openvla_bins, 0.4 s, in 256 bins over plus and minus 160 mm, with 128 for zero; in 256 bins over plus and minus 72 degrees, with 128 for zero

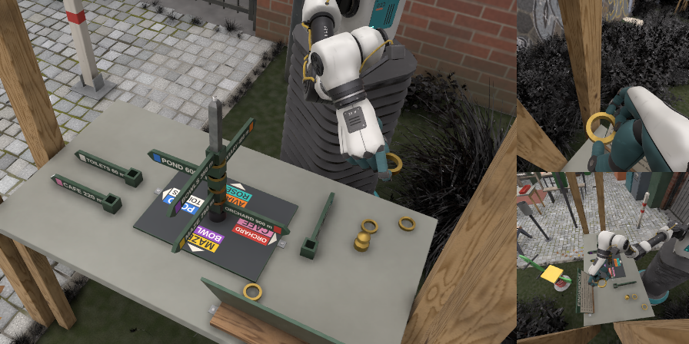R 240 -11 920, 52 61 60, -8 73 -68, 27, tips 16 18 107, 16 77 107, 7 44 63, -10 42 56, -22 42 51. Base. Camera 1187, 4 -68 -73

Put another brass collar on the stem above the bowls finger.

128 128 128 128 128 128 33 128 128 128 128 128 128 128 128 128 128 128 128 128 128 128 64 95 128
